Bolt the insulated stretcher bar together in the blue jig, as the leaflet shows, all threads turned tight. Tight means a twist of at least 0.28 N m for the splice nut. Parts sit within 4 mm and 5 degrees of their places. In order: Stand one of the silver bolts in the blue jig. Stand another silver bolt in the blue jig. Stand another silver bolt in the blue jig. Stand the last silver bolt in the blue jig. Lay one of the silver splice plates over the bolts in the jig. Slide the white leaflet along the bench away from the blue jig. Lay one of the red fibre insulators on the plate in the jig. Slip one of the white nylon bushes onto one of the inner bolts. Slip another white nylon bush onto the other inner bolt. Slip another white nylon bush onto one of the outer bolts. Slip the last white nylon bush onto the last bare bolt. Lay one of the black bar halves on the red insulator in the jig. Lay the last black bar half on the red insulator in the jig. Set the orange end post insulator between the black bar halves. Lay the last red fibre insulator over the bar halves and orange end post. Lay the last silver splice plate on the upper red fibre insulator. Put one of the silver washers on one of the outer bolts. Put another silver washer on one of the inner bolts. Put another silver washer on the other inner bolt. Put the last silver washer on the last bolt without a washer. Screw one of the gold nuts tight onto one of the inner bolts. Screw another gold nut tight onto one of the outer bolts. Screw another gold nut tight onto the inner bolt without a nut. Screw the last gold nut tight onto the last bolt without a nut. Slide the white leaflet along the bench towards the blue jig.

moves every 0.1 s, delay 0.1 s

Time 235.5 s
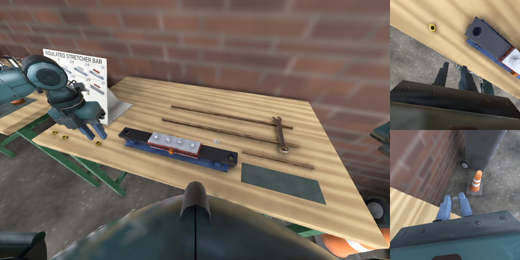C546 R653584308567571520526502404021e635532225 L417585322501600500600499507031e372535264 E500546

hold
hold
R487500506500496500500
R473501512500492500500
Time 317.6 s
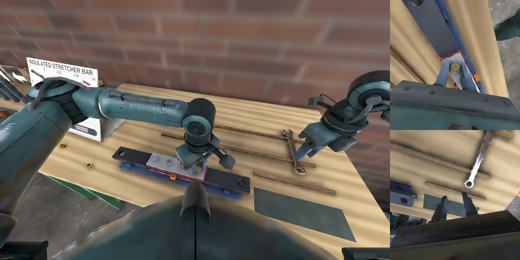C546 R583586306499600501597500526034e634540251 L502599302500600500439500421028e429542311 E500546

L500500500500446500500
L500500500500445500500e500502500
L500500500500446500500
L500500500500447500500e500501500
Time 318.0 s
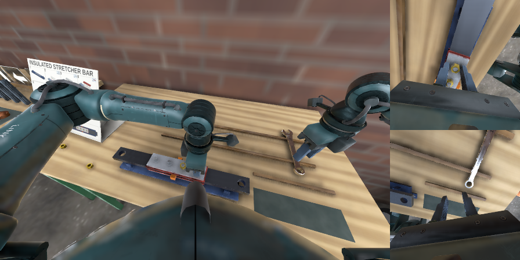C546 R583587306499600501597501526034e634540250 L502599302499600500506500400028e429543311 E500546

L500500500500447499500
L500500500500446499500
L500500500500446500500e501501500
L500500500500447500500
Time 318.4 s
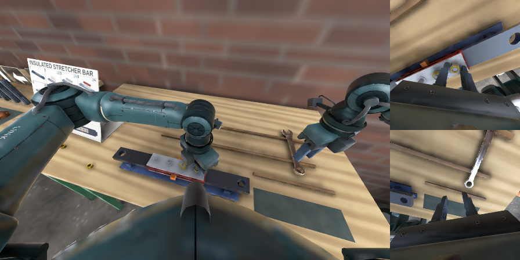C546 R583586306499600501597500526034e634540250 L502599302500600500576500435028e429544311 E500546

L500500500500447500500
L500500500500446500500e501502500
L500500500500446500500
L500500500500446500500
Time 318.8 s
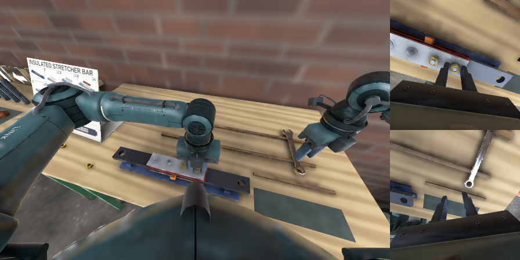C546 R583586306499600501597500526034e634539251 L502598302500600499598501519028e428544311 E500546

L500500500500450500500e499500500
L500500500500469500500
L500500500500489500500
hold
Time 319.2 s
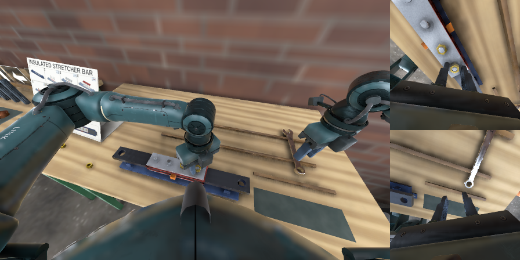C546 R583586306499600501597500526034e634539251 L502599302500600499584501554028e428544311 E500546

L500500500500500500472
hold
hold
hold
